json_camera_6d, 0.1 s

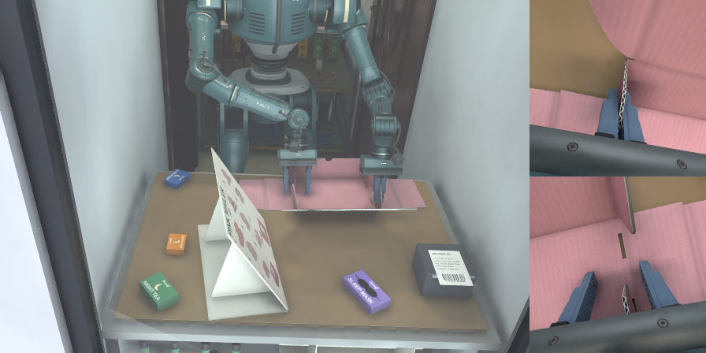R 95 40 1598, 0 99 10, -100 1 -9, 52. L 322 61 1528, -2 97 26, -100 0 -8, 2. Base. Camera 1769, 4 -82 -57
{"right": {"position": [0.095, 0.040, 1.598], "rotation": [0.086, 0.102, -0.991, -0.996, 0.012, -0.085], "gripper": 0.052}, "left": {"position": [0.322, 0.061, 1.528], "rotation": [0.075, 0.257, -0.964, -0.997, 0.000, -0.078], "gripper": 0.002}, "base": [0.000, 0.000, 0.000]}

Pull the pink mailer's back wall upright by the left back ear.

{"right": {"position": [0.092, 0.055, 1.610], "rotation": [0.076, 0.087, -0.993, -0.997, 0.003, -0.076], "gripper": 0.052}, "left": {"position": [0.323, 0.062, 1.527], "rotation": [0.076, 0.258, -0.963, -0.997, 0.001, -0.078], "gripper": 0.004}, "base": [0.000, 0.000, 0.000]}
